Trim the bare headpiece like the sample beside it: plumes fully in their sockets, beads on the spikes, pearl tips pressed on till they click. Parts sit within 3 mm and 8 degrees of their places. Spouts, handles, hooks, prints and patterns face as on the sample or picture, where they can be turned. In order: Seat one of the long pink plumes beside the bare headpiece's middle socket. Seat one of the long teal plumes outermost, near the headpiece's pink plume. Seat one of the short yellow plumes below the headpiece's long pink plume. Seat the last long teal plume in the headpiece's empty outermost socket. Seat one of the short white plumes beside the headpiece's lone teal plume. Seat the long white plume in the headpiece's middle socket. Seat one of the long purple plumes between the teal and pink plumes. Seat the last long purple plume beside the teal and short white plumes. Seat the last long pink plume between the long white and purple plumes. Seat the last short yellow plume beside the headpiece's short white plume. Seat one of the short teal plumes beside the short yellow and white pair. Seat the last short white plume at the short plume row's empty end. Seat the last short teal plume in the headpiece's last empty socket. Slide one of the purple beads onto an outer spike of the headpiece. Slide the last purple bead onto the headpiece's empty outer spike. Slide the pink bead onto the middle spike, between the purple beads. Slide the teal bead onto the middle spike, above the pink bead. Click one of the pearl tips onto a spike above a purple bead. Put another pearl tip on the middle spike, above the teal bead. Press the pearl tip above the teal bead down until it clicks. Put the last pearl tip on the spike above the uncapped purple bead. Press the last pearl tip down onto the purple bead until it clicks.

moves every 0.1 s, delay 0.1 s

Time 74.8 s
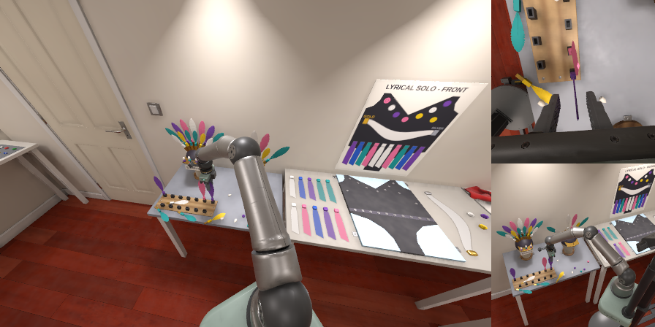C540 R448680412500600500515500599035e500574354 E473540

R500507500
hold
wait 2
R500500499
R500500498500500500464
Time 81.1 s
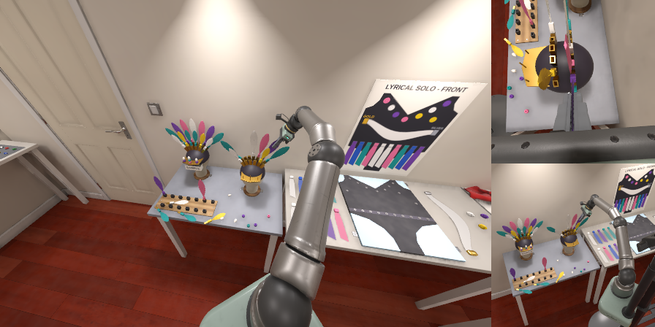C540 R538629443449586509516500599002e560574348 E473540

R498501500
R499500500500499501518
hold
R499499500
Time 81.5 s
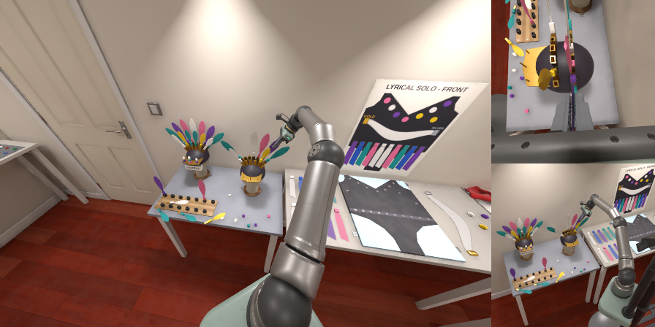C540 R538629443449586508515500599020e560574348 E473540

hold
R501499500
R503495500501501500500
R507489499503502499500
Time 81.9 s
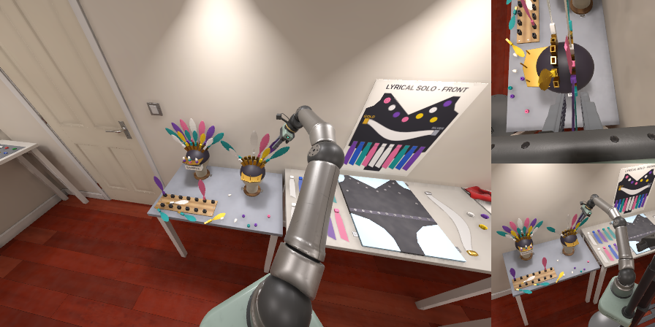C540 R539628443449585509516500599020e560574348 E473540

R513477497506504499500
R518468496507505499500
R518465495506505499500
R512467495504506500500
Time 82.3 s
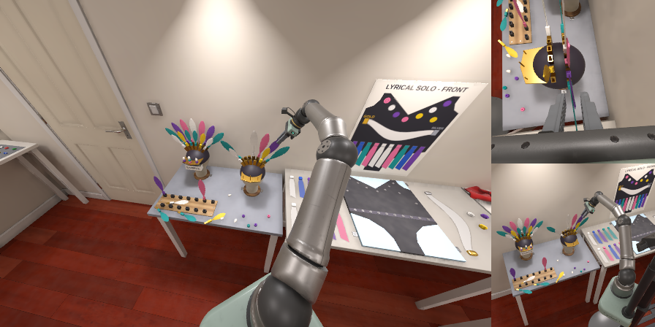C540 R545618442451585519522491597020e562567342 E473540

R498473492501507502500
R483481488497507503500
R465488487493510505500
R451493486491513508516
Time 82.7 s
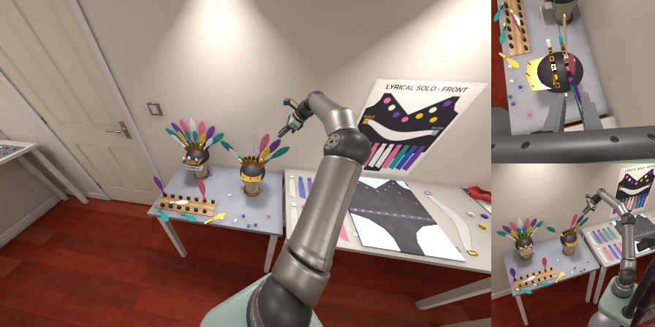C540 R539606437450584523535495594020e561555333 E473540

R442498485489516510500
R439503485487519511500
R437506487485521511500
R436507489484522512500
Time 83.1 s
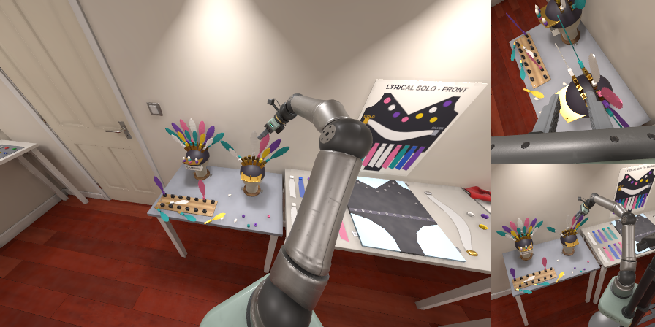C540 R512607430444579522559520579036e552546328 E473540

R436509491482522513500
R437511491481523514500
R438512492480523514500e483499506
R439512492479523514500
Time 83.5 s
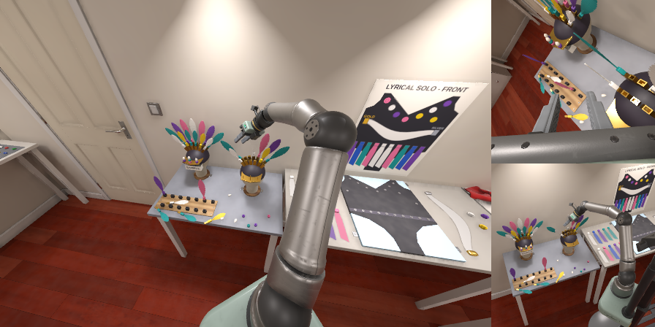C540 R484612426436574521573551544036e543544329 E473540

R441514494478522514500
R441514495477522513500
R442514496476522513500
R443515496476521514500
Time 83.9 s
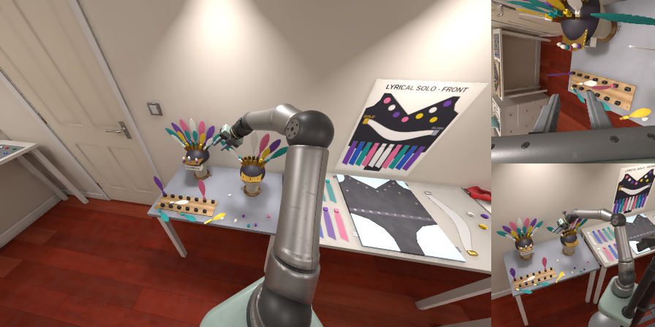C540 R461617424429568520570571503036e536545333 E473540

R443516497476520514500
R443516498475520513500
R442517498475519513500
R442518498474518513500
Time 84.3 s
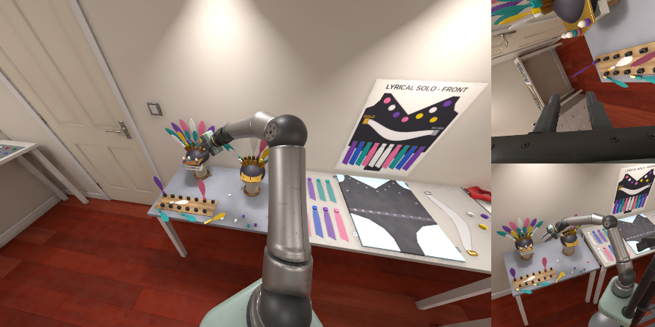C540 R435624422422560518548575455036e525551340 E473540

R442520500474517512500
R440520501474517512500
R440521501474516512500
R441523501475514511500
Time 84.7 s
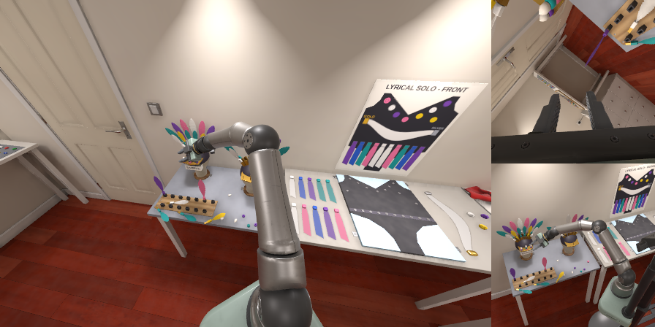C540 R406634422416552516516552416036e507565350 E473540

R441524503476513511500
R442525504478512510500
R444527505480511509500
R446528505481509508500
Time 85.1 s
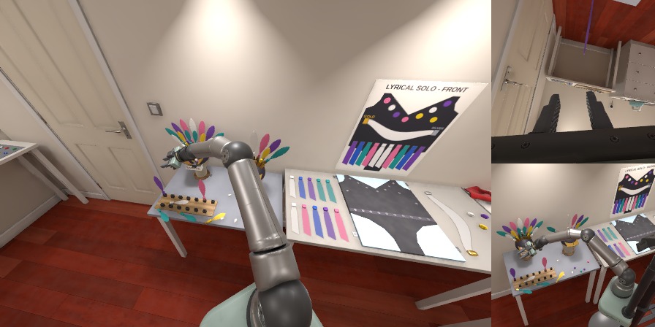C540 R383644423412545515496524403036e494578354 E473540

R453529506484507506500
R464529506489506505500
R479531504494504503500
R493535503
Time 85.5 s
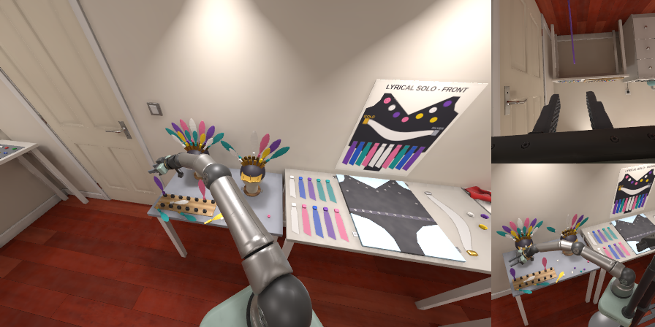C540 R364659424410541514485500401036e474605353 E473540

R499538502500500501500
R500537501
R500528500
R500517500
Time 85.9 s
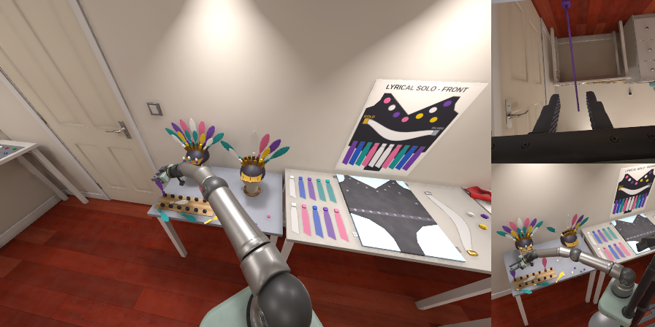C540 R363674425410540514485500401036e472619352 E473540

R500508500
hold
hold
R501500501500501500464
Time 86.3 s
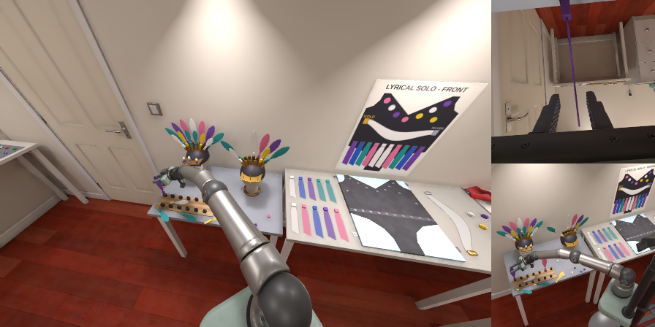C540 R363676425410540514485500401036e472621352 E473540

hold
hold
hold
R500499500
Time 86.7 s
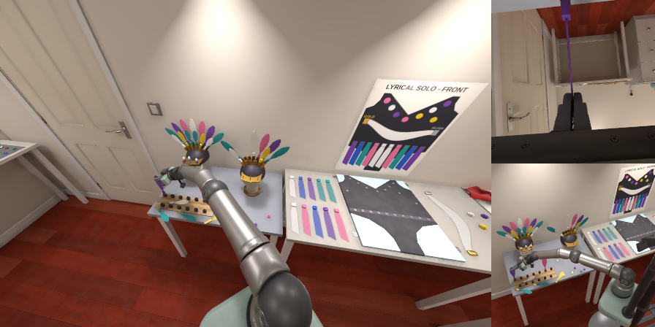C540 R363676425410540515484500401001e472620352 E473540

R500494500
R500488500
R501476500
R504465501
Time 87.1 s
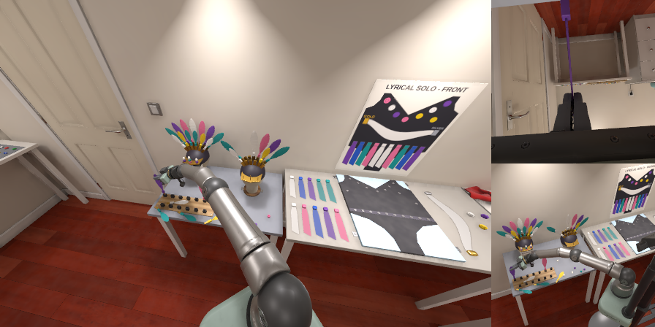C540 R364673425410540515484500401001e472618353 E473540

R510454503
R516450504
R520447505
R522448506
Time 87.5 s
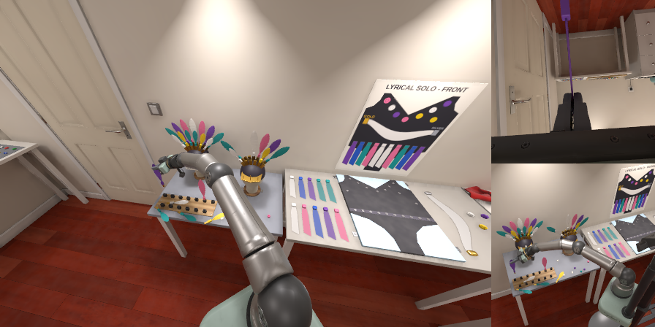C540 R370649427410540515484500401001e480595354 E473540

R524448506
R526449507
R528450507500499499500
R529452508
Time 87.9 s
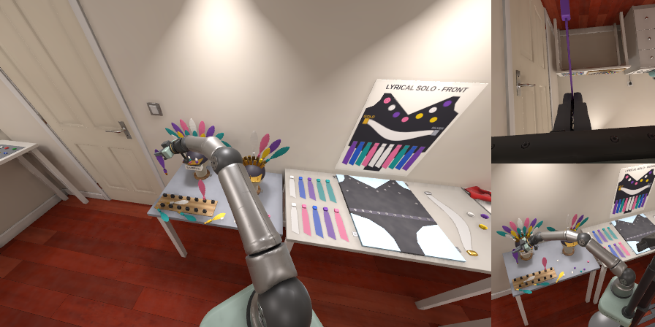C540 R381627430410541515484500401001e487579352 E473540

R530453508499500497500
R533455509499500495500
R535457509499500494500
R538460510499500493500
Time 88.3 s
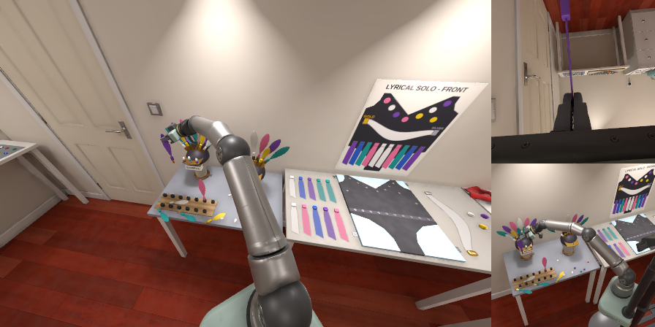C540 R396606434413547514484500401001e493568348 E473540

R541463511499500493500
R544466512499500492500
R548471512498500492500
R550477512498500491500
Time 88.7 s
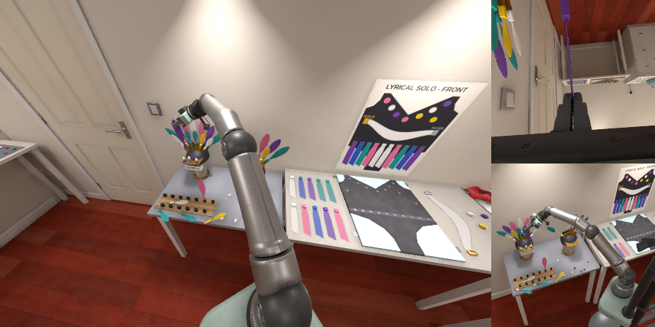C540 R413593438418556513484500401001e496565347 E473540

R553485514499499491500
R554494514499499491500
R555504514498500491500
R555512513498500492500
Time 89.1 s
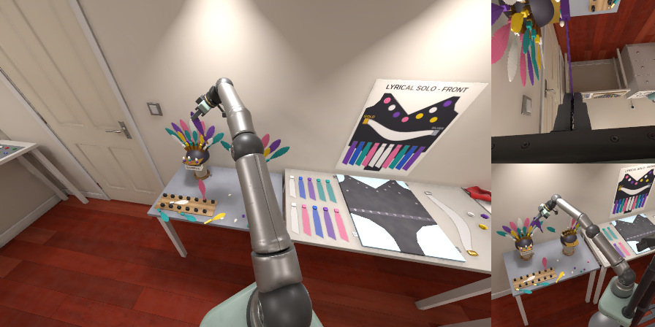C540 R436587444426567512484500401001e502570352 E473540

R552523513499500492500
R549530512499500492500
R545536510498500492500
R541540509499500493500
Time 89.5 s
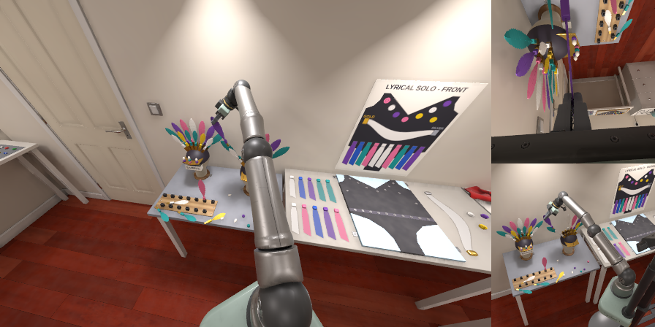C540 R459598450435575510484500401001e509577357 E473540

R535540507499500494500
R529536504499500495500
R518527503
R510515501500500499500
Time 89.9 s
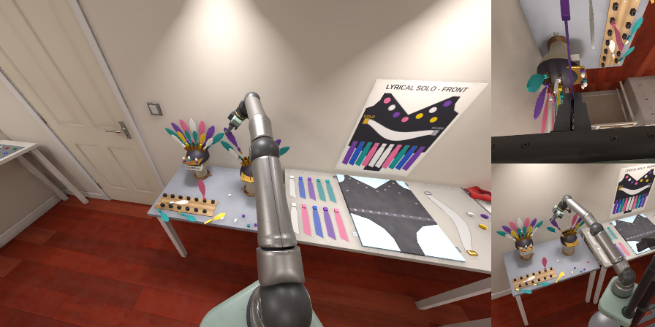C540 R474616453441580509484499401001e516577358 E473540

R503505500
R500502500
hold
hold
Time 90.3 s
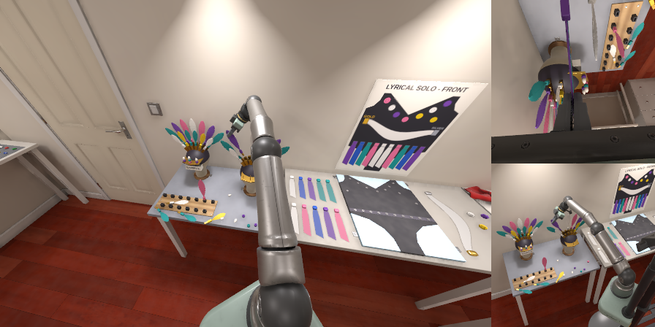C540 R475617453442581509484500401001e516576358 E473540

R502502500
R503505500
R504507500
R505508500
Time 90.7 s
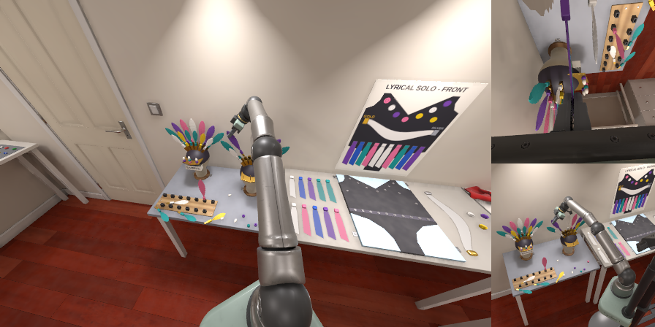C540 R476619453442581509484500401001e517576357 E473540

R505507499
R503505499
R502504500
hold
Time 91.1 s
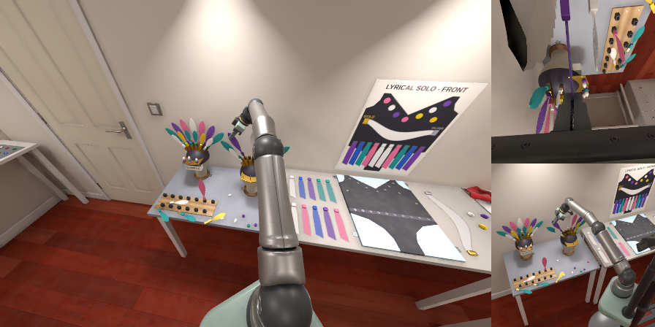C540 R477621453441581509484500401001e518575357 E473540

hold
hold
R502505500
R503508500
R505511500
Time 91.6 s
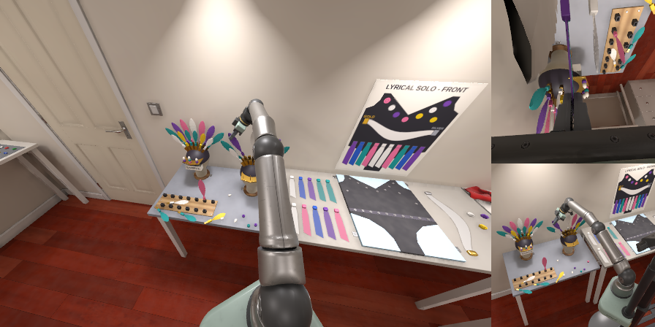C540 R478622453441581509485500401001e518575357 E473540

R506513499
R506512499500500500500
R504510500
hold
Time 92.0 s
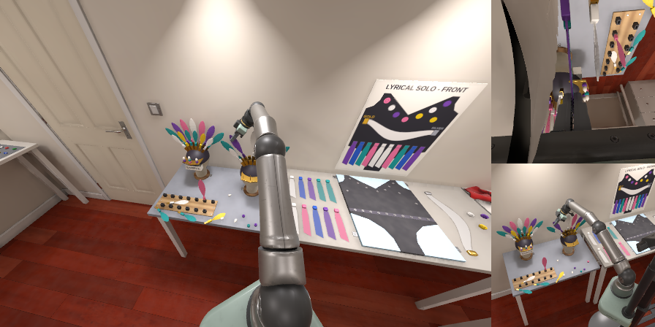C540 R479624452441580510485501401001e519574357 E473540

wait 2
R503507500
R502505501
R501503501
R501502501500500499518
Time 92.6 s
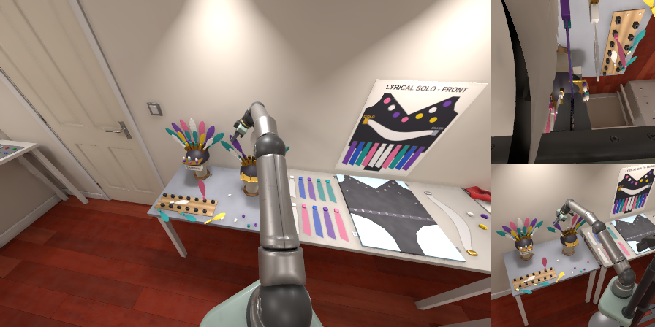C540 R479624452441580509484500401001e519574357 E473540

hold
R500500500500500500500
R499499500
R500499500
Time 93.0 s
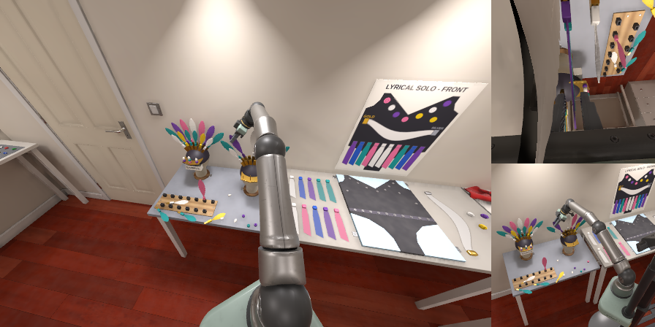C540 R479625452441580509484500401019e519574357 E473540

R503495499
R507489499
R513481498
R515477495
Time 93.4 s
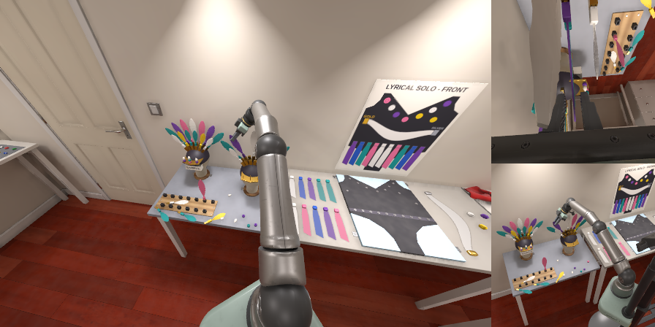C540 R482620452441581509484500401019e520572356 E473540

R510480489
R500487483500500501500
R486497475500500503500
R475506468500500504516
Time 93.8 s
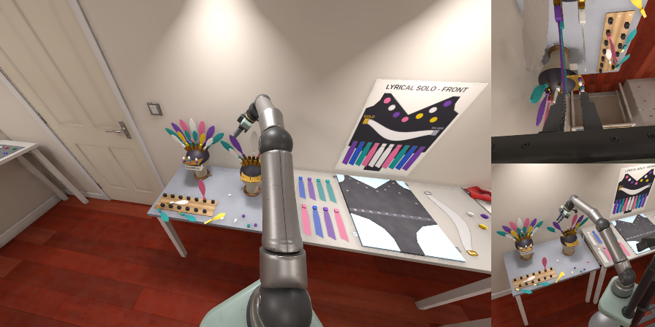C540 R482614445440579510484500401019e522561349 E473540

R466513463501500504500
R460518463501500505500
R458522465501500506500
R458525468501500507500
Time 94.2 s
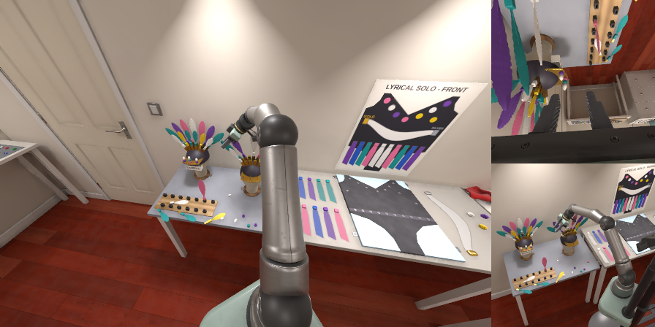C540 R466622429434574511484501401035e519548338 E473540

R457527471501500507500
R456530475501499507500
R457534480500499506500
R459538485500500506500
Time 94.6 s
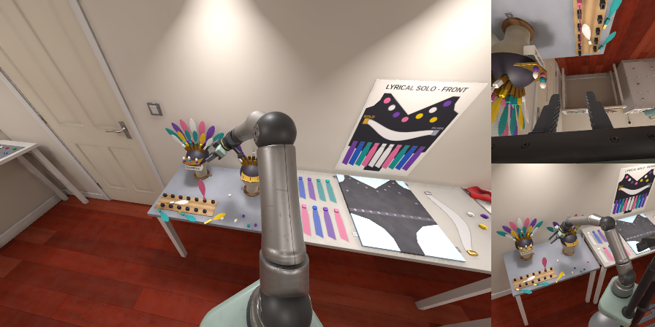C540 R447635417426567512485500401035e517549338 E473540

R463543490501500506500
R470547494501500506500
R479549497501500505500
R488549499501500503500
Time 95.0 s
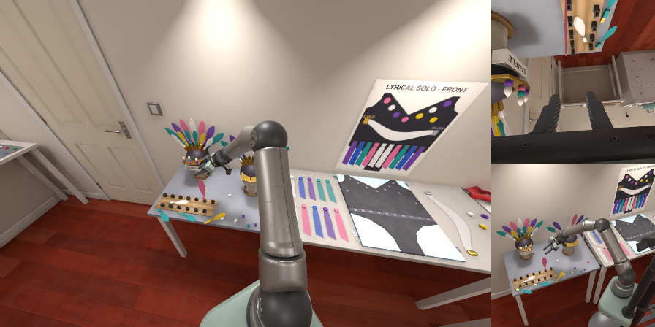C540 R434652414421561512485500401035e516557346 E473540

R495546500
R499541501500501501500
R500528501
R501517500500500500500
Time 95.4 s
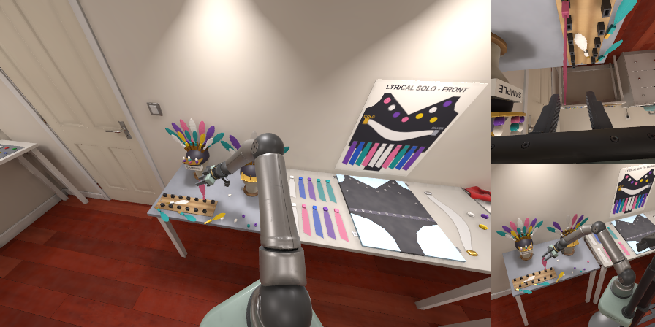C540 R432672414420559513484500401035e517572355 E473540

R500507499
hold
R500500500
hold
R500500500500500500464
hold
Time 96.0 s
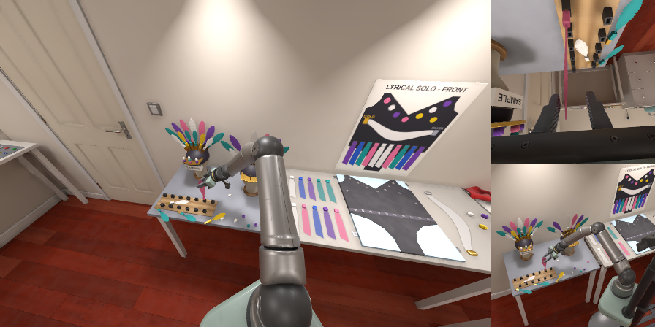C540 R432675414420559513484500401035e518575357 E473540

hold
hold
R500499500
R500494500
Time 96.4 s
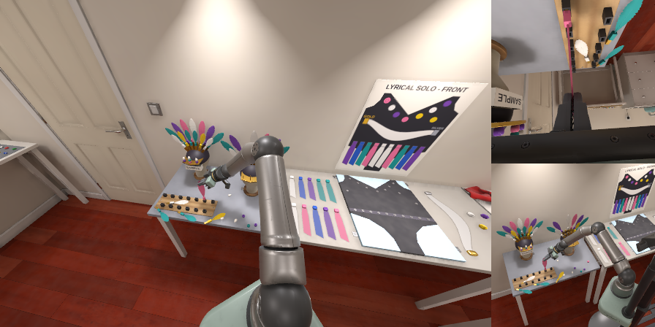C540 R432675414420559513484500401001e518575357 E473540

R500488500
R500477500
R502465501500500499500
R508455502500500498500
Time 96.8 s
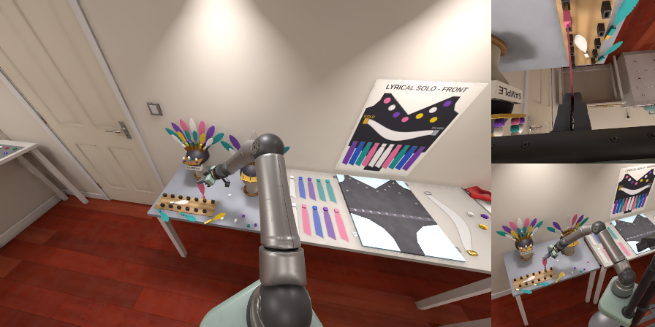C540 R432669414420559513484500401001e517571355 E473540

R513450503499500497500
R519449505499500497500
R524450507499500496500
R529452509499500496500
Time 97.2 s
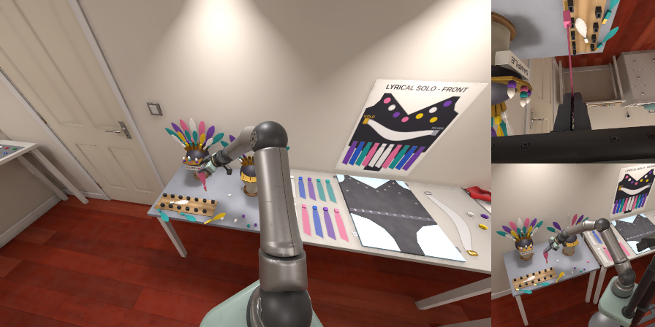C540 R437648416422562513484500401001e516556345 E473540

R532454510499499495500
R535457512499499495500
R537459514499500495500
R540463515499500495500
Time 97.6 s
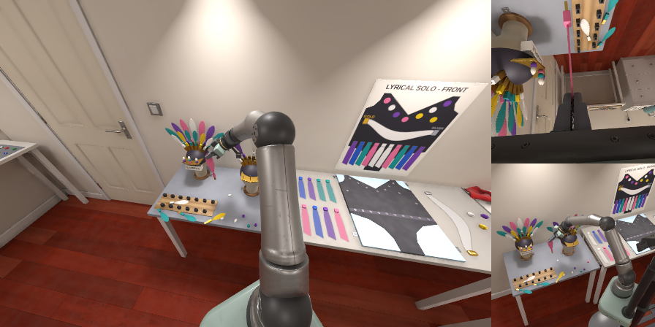C540 R451627420427567511485500401001e517547336 E473540

R542466517499500495500
R543470521499500495500
R544475524500500496500
R543482530500500496500
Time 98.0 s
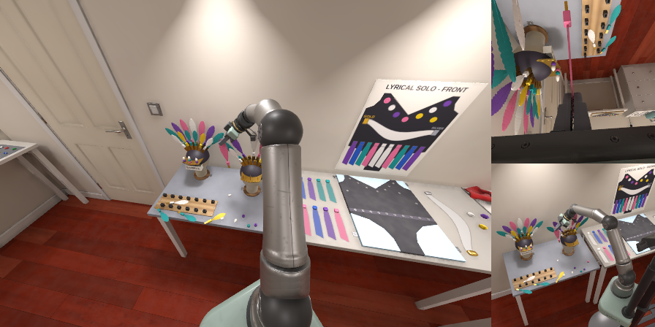C540 R470612428433573510484500401001e520546335 E473540

R541489534499500496500
R533497537499500497500
R524502536500500498500
R514504527
